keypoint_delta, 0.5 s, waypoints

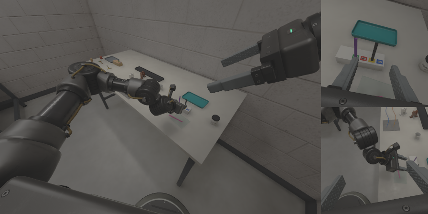R 143 116 235, -61 64 47, 54 -10 83, 110. L 115 418 459, 56 53 64, 75 2 -66, 56. Camera 539, 0 70 72, 100 0 0

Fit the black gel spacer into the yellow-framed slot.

done
